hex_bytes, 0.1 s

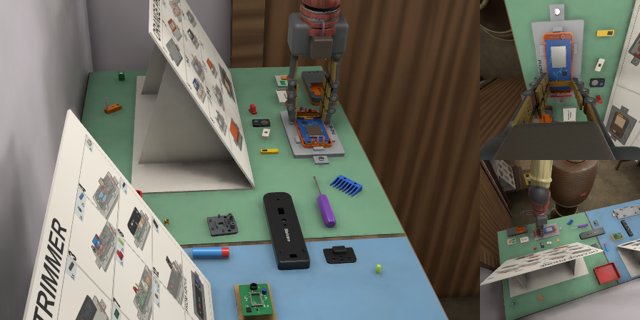R 137 580 1097, -1 100 10, -99 0 -11, 46. Base. Camera 1418, 1 53 85, 100 -2 0

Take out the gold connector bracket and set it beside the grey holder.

800800800800800800B7F800800800
